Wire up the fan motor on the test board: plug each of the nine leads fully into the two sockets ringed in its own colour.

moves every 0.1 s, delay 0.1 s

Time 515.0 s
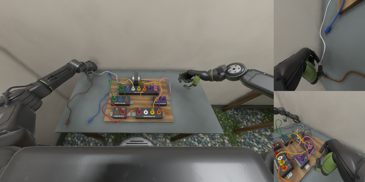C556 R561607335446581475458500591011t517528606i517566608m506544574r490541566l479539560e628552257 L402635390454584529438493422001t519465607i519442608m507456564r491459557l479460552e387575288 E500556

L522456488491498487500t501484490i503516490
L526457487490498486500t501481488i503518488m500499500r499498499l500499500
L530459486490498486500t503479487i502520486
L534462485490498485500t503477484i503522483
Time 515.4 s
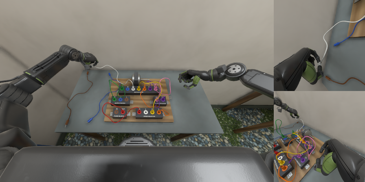C556 R561607335446581475458500591011t517528606i517566608m506544574r490541566l479539560e628552257 L412617385469594517440495420001t517465606i520442608m507456562r490458556l478459551e385568289 E500556

L538464484490498484500t504475482i505524481e504488508
L539467484490498484500e506489510
L540469483490498484500t504476483i505523482e507492510
L541470482490498484500t504479485i505521484
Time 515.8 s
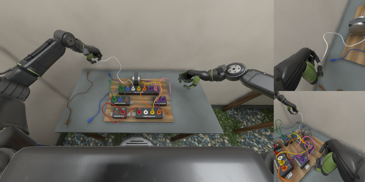C556 R561607335446581475458500591011t517528606i517566608m506544574r490541566l479539560e628552257 L429602379492600502442497419001t517465606i519442608m507455562r490457556l478458551e386563292 E500556

L541473482490499485500t503483489i504518488m500499499r500499499l500499499
L542476481490499485500t502487492i503514491
L544480479491499485500t502488493i503512492
L545485478491498485500l500501500
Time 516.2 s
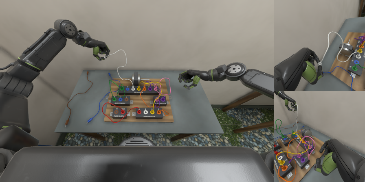C556 R561607335446581475458500591011t517528606i517566608m506544574r490541566l479539560e628552257 L448590371515598487443498418002t518465607i518442608m507455562r490457555l478457550e389561295 E500556

L546488477491498486500
L546490476492499486500e508506505
L546492475492499486500
L544493474492499487500
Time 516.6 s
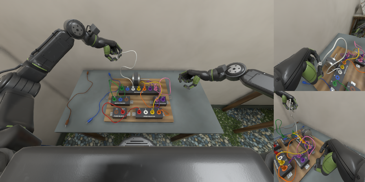C556 R561607335446581475458500591011t517528606i517566608m506544574r490541566l479539560e628552257 L470584361536590476445500416002t518465606i521443608m507454562r490456555l477458550e392564297 E500556

L543495471493499487500
L541498466493499488500
L536501464494498489500t502487493i500513492m500501501r500500501l501500501
L533504461494498490500t502488494i500512493
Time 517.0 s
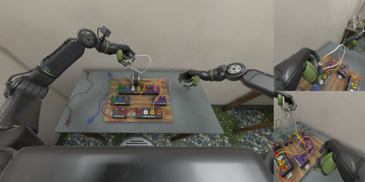C556 R561607335446581475458500591011t517528606i517566608m506544574r490541566l479539560e628552257 L490582348553578467447500415002t518465606i521443608m507454562r490456555l477458550e395570298 E500556

L530508458495499491500
L526513456496499492500e500516492
L521517457496499493500i499512492
L514523459497499495500
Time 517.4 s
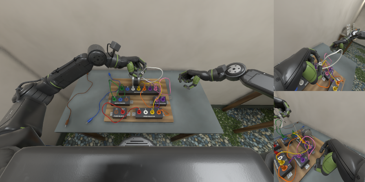C556 R561607335446581475458500591011t517528606i517566608m506544574r490541566l479539560e628552258 L505585330563568463449501414001t518465606i522443608m507455562r490456556l478458551e396577295 E500556

L510529460498500496500
L505533463499500497500
L501534468500500498500t502487494i496511494
L499535474500500498500
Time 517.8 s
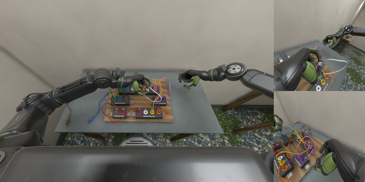C556 R561607335446581475458500591011t517528606i517566608m506544574r490541566l479539560e628552258 L510597313568563462450501413000t517465606i525444608m507455562r490456556l478458551e394587287 E500556

L499534480
L499533486
L498531491499500500500
L498527494
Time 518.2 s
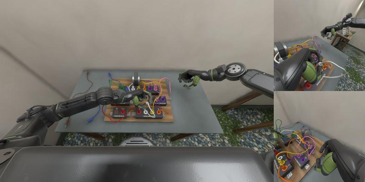C556 R561607336446581476458500591011t517528606i517566608m506544574r490541566l479539560e628552258 L510613304569561462450502413000t516464606i526444608m507455562r490456556l478458551e393595278 E500556

L498522496
L498515497
L499508497
L499503498
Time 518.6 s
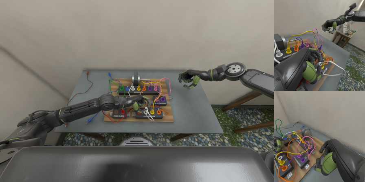C556 R561607336446581475458500591011t517528606i517566608m506544574r490541566l479539560e628552258 L510623302569561461450501414000t516464606i526444608m507455562r490456556l478458551e392598274 E500556

hold
L499499500
hold
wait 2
L499499499498500501500
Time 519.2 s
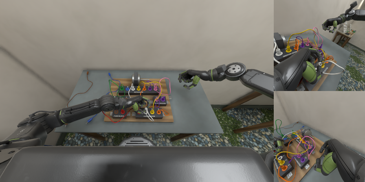C556 R561607335446581475458500591011t517528606i517566608m506544574r490541566l479539560e628552258 L510624302569561461450501413000t516464606i526444608m507455562r490456556l478458551e393598274 E500556

L499499499495500503500
L500500500491500506500
L500501500488500508500
L500501500487500508500e508492518
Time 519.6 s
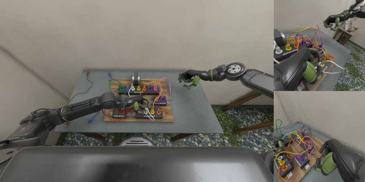C556 R561607336446581476458500591011t517528606i517566608m506544574r490541566l479539560e628552258 L510624302565561455450489414000t516464606i526444608m507455562r490456556l478458551e394598276 E500556

L499500500488500508500
L499500500490501507500
L500499499494501504500
L499499499497500502500
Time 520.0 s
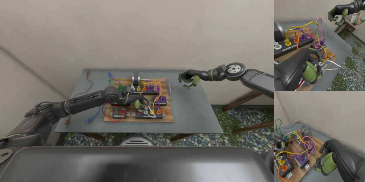C556 R561607335446581475458500591011t517528606i517566608m506544574r490541566l479539560e628552258 L510625302558559444452470418000t516464606i526444608m507455562r490456556l478458551e397595283 E500556

hold
hold
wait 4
L499500499
hold
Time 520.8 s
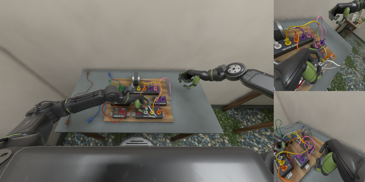C556 R561607335446581476458500591011t517528606i517566608m506544574r490541566l479539560e628552258 L510625302558559443452468418000t516464606i526444608m507455562r490456556l478458551e397595284 E500556

hold
hold
L500499500497500501500
L501499501494500502500
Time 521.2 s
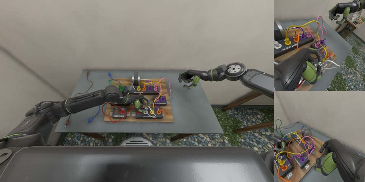C556 R561607335446581475458500591011t517528606i517566608m506544574r490541566l479539560e628552258 L509625302558559443453467418000t516464606i526444608m507455562r490456556l478458551e397595284 E500556

L502500502496500502500
L502502502
L500505501
L499508499
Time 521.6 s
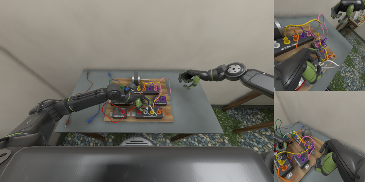C556 R561607335446581475458500591011t517528606i517566608m506544574r490541566l479539560e627552258 L510626303556557440453462420000t516464606i526444608m507455562r490456556l478458551e399594285 E500556

L498505497
L497501496
L497500496t503488493i495512493
L497500496
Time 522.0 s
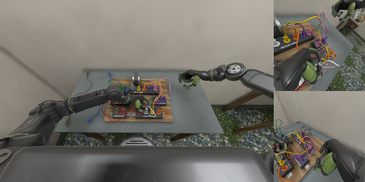C556 R561607335446581475458500591011t517528606i517566608m506544574r490541566l479539560e628552258 L510628302556557440453462420000t516464606i526444608m507455562r490456556l478458551e399595285 E500556

Lt504486492i497514491
Lt504487493
hold
Li503514491
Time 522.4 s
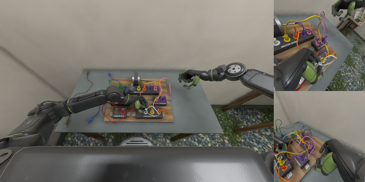C556 R561607335446581475458500591011t517528606i517566608m506544574r490541566l479539560e628552258 L509628301556557440453462420001t517465606i518443609m507455562r490456556l478458551e399595284 E500556

hold
hold
hold
hold
